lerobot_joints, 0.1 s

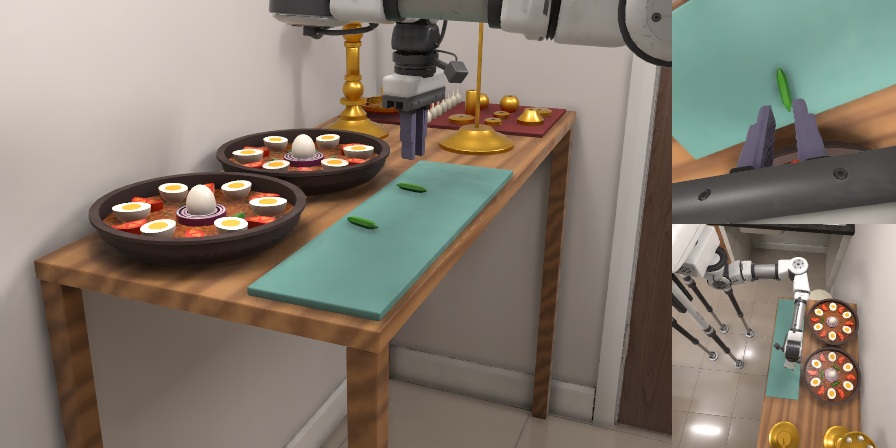R joints -21 94 98 108 -91 -82 -82, 648 -256 81, 1 0 -100, 7 100 0, 19. Torso joints 677. Base. Camera 76 839 411, 52 -78 -35, -84 -54 -2
{"j1.pos": -21.2, "j2.pos": 93.7, "j3.pos": 97.6, "j4.pos": 107.7, "j5.pos": -90.8, "j6.pos": -81.8, "j7.pos": -82.3, "grip.pos": 17, "t1.pos": 676.7, "forward.pos": 0.0, "left.pos": 0.0, "turn_left.pos": 0.0}

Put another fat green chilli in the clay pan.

{"j1.pos": -21.1, "j2.pos": 93.5, "j3.pos": 97.7, "j4.pos": 107.7, "j5.pos": -90.7, "j6.pos": -81.7, "j7.pos": -82.3, "grip.pos": 17, "t1.pos": 676.6, "forward.pos": 0.0, "left.pos": 0.0, "turn_left.pos": 0.0}
